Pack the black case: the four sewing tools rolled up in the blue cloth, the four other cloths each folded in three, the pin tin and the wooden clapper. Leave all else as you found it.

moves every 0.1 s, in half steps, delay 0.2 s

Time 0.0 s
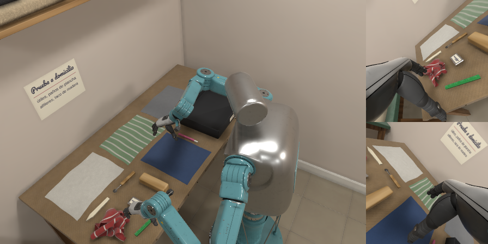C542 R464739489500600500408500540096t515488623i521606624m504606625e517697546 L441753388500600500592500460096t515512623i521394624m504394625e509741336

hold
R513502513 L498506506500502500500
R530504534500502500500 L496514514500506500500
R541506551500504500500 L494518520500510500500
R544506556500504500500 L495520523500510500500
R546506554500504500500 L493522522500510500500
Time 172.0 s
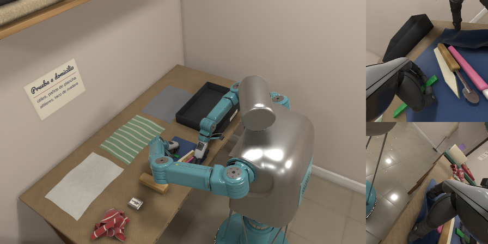C542 R507795488499600499443499418096t515490624i521604625m504604626e568731559 L470800508500600500443500418004t518467606i518441608m507455562e464724425

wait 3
R500502500 L500502500
hold
R504502498
R508502496
R513502492m501501499
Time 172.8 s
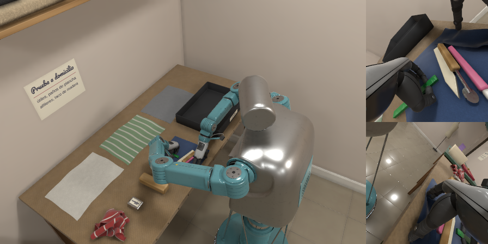C542 R507796488499600499443499418096t515490624i521604625m504604626e568731560 L470800508500600500443500418004t518467606i518441608m507455562e464724425

R517502489
R520500487
R522500486
R522500486
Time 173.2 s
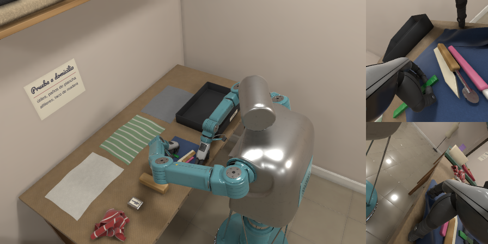C542 R510796486499600499443499418096t515490624i521604625m504605625e569732560 L470800508500600500443500418004t518467606i518441608m507455562e464724425

R520500484
R518500488
R513500492
hold
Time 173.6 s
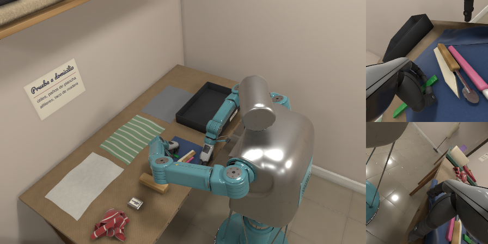C542 R515796483499600499443499418096t515490624i521604625m504605625e571733560 L470800508500600500443500418004t518467606i518441608m507455562e464724425

R501502498
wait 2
R500500500m500500501
hold
Rt500502501i500498501m500497501
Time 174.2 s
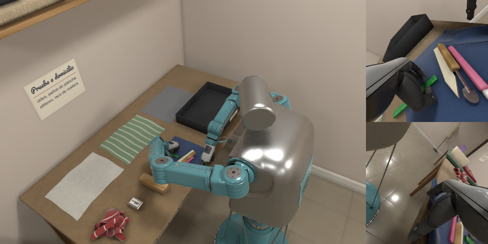C542 R516796482499600499443499418096t515490624i521604625m504605625e571734560 L470800508500600500443500418004t518467606i518441608m507455562e464724425

R500492500m500496500
R500482500i500496501m500498500
R500472500t500502501i500498501m500501500
R500468500t500505501i500497501m500499500
R500470500t500504500i500497500m500496500
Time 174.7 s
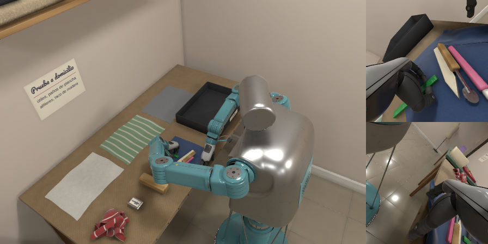C542 R516793482499600499443499418094t515492624i521601626m504602625e571733560 L470800508500600500443500418004t518467606i518441608m507455562e464724425

R500478500
R499488502i500498499m500495500
R499496504t500503500i500498499m500495500
R499500509t500506499i500497500m500495500
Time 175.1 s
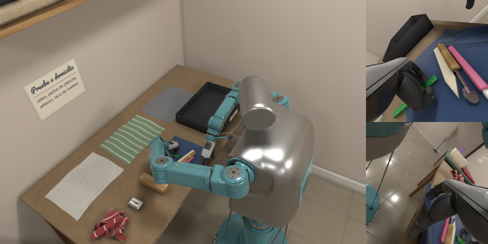C542 R516788482499600499443499418087t515496624i521597626m504599626e571730561 L470800508500600500443500418004t518467606i518441608m507455562e464724425

R497500512t500501499i500496500m500495500
R496500514t500503500i500495500m500495500
R496500517t500504500m500495500
R496502521i500496500m500496500
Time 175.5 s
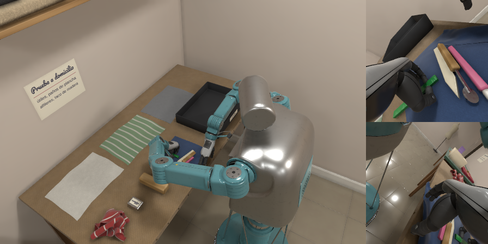C542 R516787484499600499443499418077t515500625i521593626m504592625e572729562 L470800508500600500443500418004t518467606i518441608m507455562e464724425

R495502523t500504500i500495500m500495500
R493500524t500504500i500495500e509486508
R494500527t500504500i500495500m500496500
R493502529t500504500i500496500m500496500
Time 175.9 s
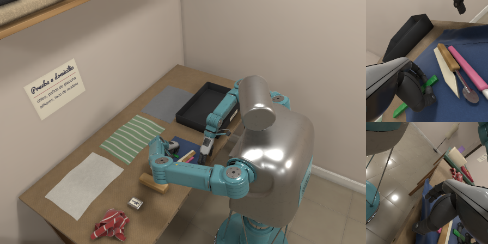C542 R515788488499600499443499418067t515505625i521587625m504586625e574728563 L470800508500600500443500418004t518467606i518441608m507455562e464724425

R493502529t500504500i500495500m500496500
R493500529t500504500i500496500m500496500
R494500527t500504500i500496500m500496500
R494500527t500504500i500496500m500496500
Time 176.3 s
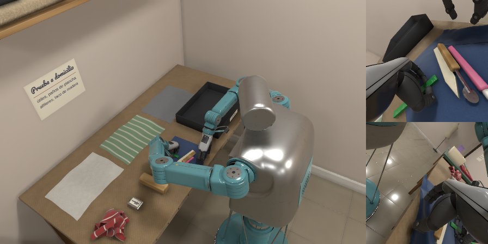C542 R513788494499600499443499418056t515510625i521581625m504581626e576726564 L470800508500600500443500418004t518467606i518441608m507455562e464724425

R494502527t500504500i500496500m500496500
R492502526t500504500i500496500m500496500
R493502524t500504500i500496500m500496500
R494502520t500504500i500496500m500496500
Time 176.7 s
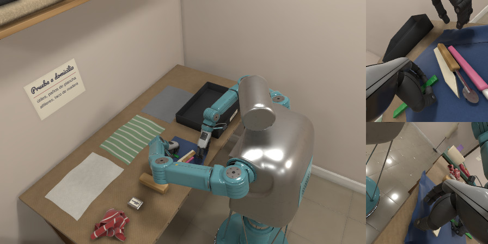C542 R512788500499600499443499418047t515515625i521576625m505576626e579725565 L470800508500600500443500418004t518467606i518441608m507455562e464724425

R495504518t500505500i500496500m500496500
R494504516t500505500i500496500m500496500
R497502512t500505500i500497500m500497500
R496504509t500501500i500499500m500499500
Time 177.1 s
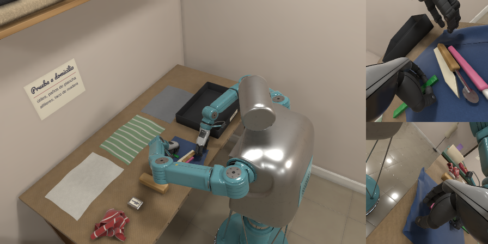C542 R511789505499600499443499418037t515520625i521571625m505571626e580725566 L470800508500600500443500418004t518467606i518441608m507455562e464724425

R494508508t500505499i500496499m500498499
R496512507t500503500i500498500m499498500
R497514505t500504500i500498500
R498514503t499500500i500500501
